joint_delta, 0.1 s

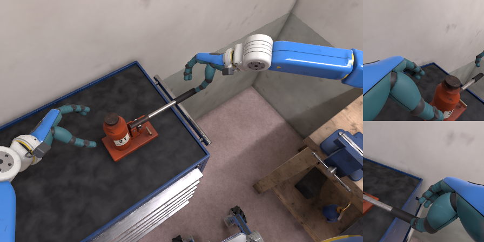R joints 71 44 -67 86 -110 44 -120, 672 8 119, -9 47 -88, 99 17 -1, 38, tips 15 21 124, 21 73 125, 4 73 125. L joints 43 80 -44 80 134 -48 -1, 629 342 164, -7 -72 -69, -100 9 1, 88, tips 15 4 124, 21 -98 125, 4 -98 125. Torso joints 711. Camera 292 263 748, 39 -23 -89, -43 -90 5

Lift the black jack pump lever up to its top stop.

R487494500498493482504501t500500500i500501500m500500500 L487492505505505514497499t500500500i500500499m500500500
